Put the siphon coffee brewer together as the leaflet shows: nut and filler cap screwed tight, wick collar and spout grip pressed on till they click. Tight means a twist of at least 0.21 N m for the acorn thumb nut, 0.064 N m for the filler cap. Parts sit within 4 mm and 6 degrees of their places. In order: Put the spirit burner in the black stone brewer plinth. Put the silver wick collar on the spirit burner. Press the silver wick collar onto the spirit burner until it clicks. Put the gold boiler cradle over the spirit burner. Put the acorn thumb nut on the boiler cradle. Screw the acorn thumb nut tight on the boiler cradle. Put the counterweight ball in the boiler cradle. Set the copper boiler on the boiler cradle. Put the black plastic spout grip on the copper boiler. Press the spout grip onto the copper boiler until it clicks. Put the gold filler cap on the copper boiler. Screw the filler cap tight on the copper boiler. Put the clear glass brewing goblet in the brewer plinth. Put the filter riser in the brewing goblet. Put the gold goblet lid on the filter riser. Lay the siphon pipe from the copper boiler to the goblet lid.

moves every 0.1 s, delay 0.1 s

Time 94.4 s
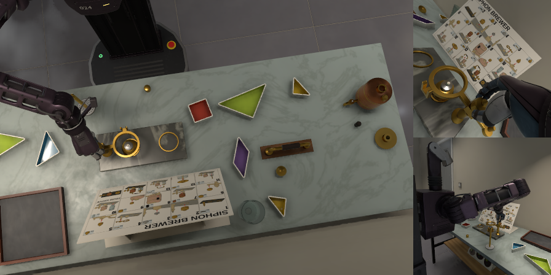C579 R421781296500600501531501405019t514524604i521555605m506556605r492535548l482534544e355708337

R500499501500553501500e548488493
R500500501500552501500e558477499
R500499501500552500500e558480503
R500499501500553500500e554488505
R500499501500551500500t501519493i498491497m499490496r500501500l500501499e548497505
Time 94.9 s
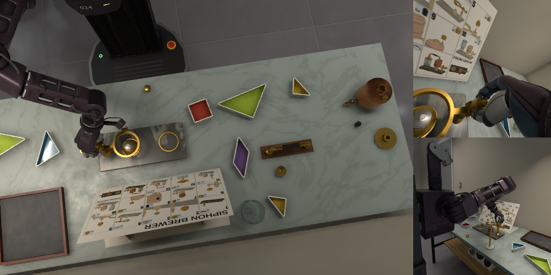C579 R421782296500600501441501419019t514524604i521555605m506556605r492535548l482534544e379702334

R500499501499534501500t500508498i499496499m499496499
R500499501499515501500t500499500i500501500m500501500r500499500l500500501
R500499502500503500500t501498500i500503500m501503500r500499500l500499501
Rt501496500i500505500m501505500
R500499501t500496500i500506500m500505500r500500502l501499502
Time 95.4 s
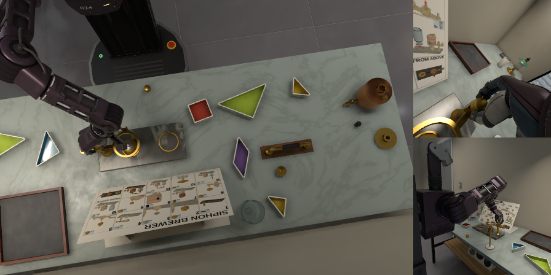C579 R421781296500600500409500458023t514521604i521556605m506557605r492534548l482534544e393702336

Ri499504500m499503500r500499503l501498502
Rt499499500l501499504
R501499501500498500500t499500500r500500505l500500503
R501500501500483500500r500501503l500500502e494491503
R500500501500463500500r500501503l500500501
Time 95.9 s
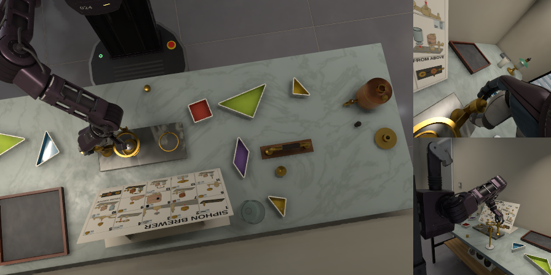C579 R421781296500600500410500457032t513517604i520561605m505561605r492533551l482532547e392702336

R500499502500451500500r500500502l500500501e465489501
R500499502500448500500l500500501e454498498
R501500502500448500500l500500501e443513496
R501500502500448499500e435529496
R500500500500449499500e437531501
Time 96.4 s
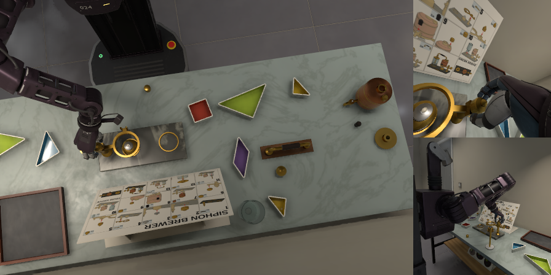C579 R421781296500600501469501405031t513517604i520561605m505561605r492534555l482532549e374700336

R499499500500448499500
R500499501500449500500e459516509
R501499501500451500500
R501501500500456499500
R501500499500461499500
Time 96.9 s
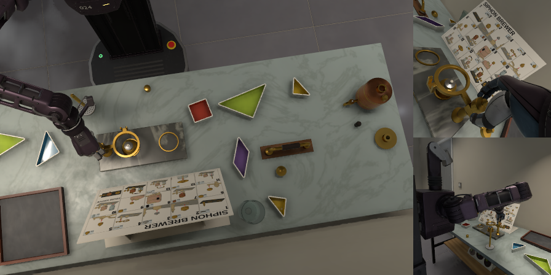C579 R421781296498600501557502418031t513517604i520561605m505561605r492534555l482532549e350710338

R501499499500465499500e488522500
R501498500500464499500e486543498
R499500501500460500500e493549496
R499500500500456500500
R501500500500452500500
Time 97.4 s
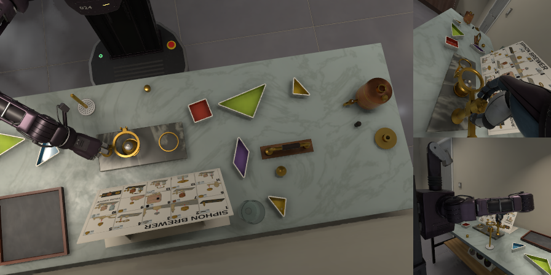C579 R420781296499600500596501472031t513517604i520561605m505561605r492534555l482532549e345724338

R502500501500449499500e532515487
R502500502500447500500e542504486
R502500502499453500500
R501499501499472500500
Re513488497
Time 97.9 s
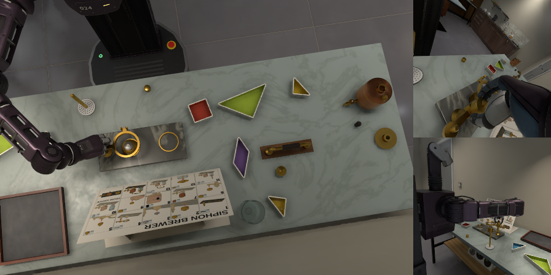C579 R421781296500600500583500556031t513517604i520561605m505561605r492534555l482532549e362731331

Re505488499
Rt499505500i500496500m500495500e503493499
Re503494500
Rt500505500i500496500m500495500e503494499
R501499501t500499500i500496500m500496500
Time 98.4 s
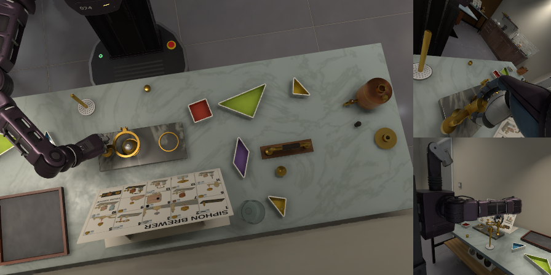C579 R420781296500600500578500563025t512521605i520559605m505558605r492534555l482532549e365730331

Rt500502499i500499500m500499499e503494499
Rt501512497i499496499m500495498r500500499l500501499
Rt502521493i499492497m499491496r500500497l501501498
Rt502523492i499491497m499490496
R501499501500506500500t501515496i499494499m500493498l501500498
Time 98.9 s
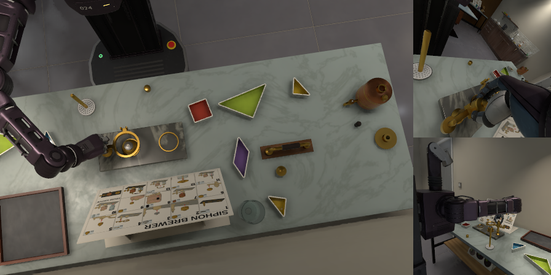C579 R420781296500600500578500563021t513523604i520556605m505556605r492534554l482533548e365729331

R501499501500524500500t500514496r500500498l500500498e477491506
R501499501499542501500i499494498r500500498
R501499501500551500500t500515496m499492497r500500498l500500498
R501499500500551499500t501517494i499493497m499491496r500500498
R501499500500546499500t502520494i499492498m499490496r500500498l500501498e482470511
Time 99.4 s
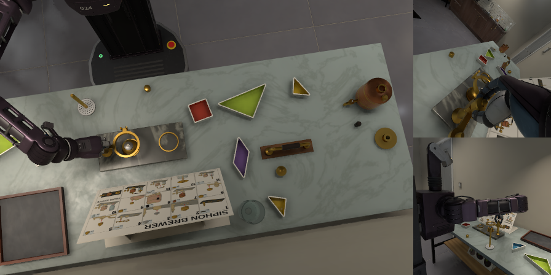C579 R420781296499600500599501517020t512523604i520555605m506556605r492534551l482533546e352724335

R501499500499542500500t502521493i499491498m500489496r499501498
R501499500499537500500
R501499500500530499500l500501499
R501499500500525499500r500501499
R501499500501524500500t501514496i499495498m499492497e524470504
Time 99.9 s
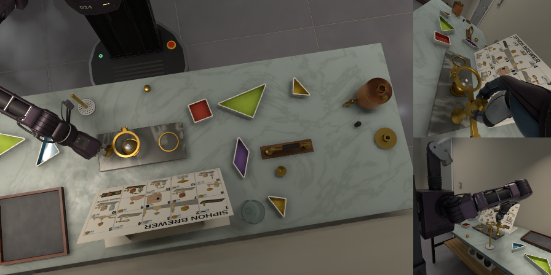C579 R421781296500600500586500449019t512524604i520555605m506556605r491534548l482534544e352705339

R501500501501527501500t501516495i499494498m499491497r500501499e504497500
R501500501501538501500t502514496i499495498m499492497r500501499e487525494
R500500500499548500500t503516495i499494498m499491496e490538489
R499499499499552500500t503518494i498492498m499489496
R500499500499553500500t502520493i498491498m500488496
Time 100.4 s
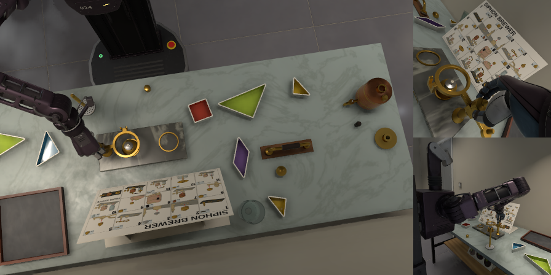C579 R421782296499600501542501409020t512524604i520556605m505557605r492536547l482535543e354707338

R501499500500553500500m500489496e540498490
R500499500500552500500t501521492e552484495
R500499501500552501500t501518494i499493498m499491496e561475501
R499499501500552501500t501521492i499491497m499490496e559481504
R499499501500552501500t501519494i499493498m500491497e552492505
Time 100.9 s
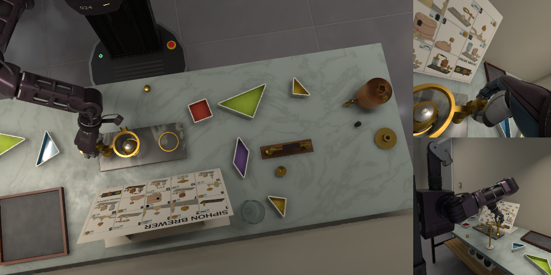C579 R421781296501600501451501413019t513523604i520555605m505556605r492536547l482535543e376703334

R499499501499546501500t501513497i499495499m500494498e543499505
R500498501499527500500t500503500i499499500m500499500
R500499501500510500500t500499500i500502500m500502500
R499499502t501497500i500504500m500504500
Rt501497500i500505500m500504500
